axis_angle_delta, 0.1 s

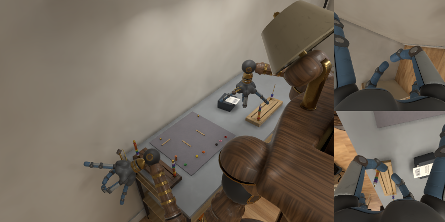R 499 -502 1031, 0 -1 -100, 56 -83 0, 23, tips 0 -21 163, 146 0 157, 0 22 163, -146 0 158. L 646 508 1066, 43 83 -36, 79 -54 -28, 12, tips 0 16 163, 144 0 159, 0 -16 163, -143 0 160. Base. Camera -98 653 2023, 60 -49 -63, -69 -72 -10

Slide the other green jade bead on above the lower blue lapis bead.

right position: 0.5 5.3 -1.3; rotation: 0.48 0.11 -0.87 1.1; gripper: 2.3; thumb: 0.0 0.0 0.0; index: -0.1 0.0 0.0; middle: 0.0 0.0 0.0; ring: 0.0 0.0 0.0
left position: 0.0 0.0 0.0; thumb: 0.0 0.0 0.0; index: 0.2 0.0 -0.2; middle: 0.0 0.0 -0.1; ring: -0.4 0.0 -0.4
base: 0.0 0.0 0.0
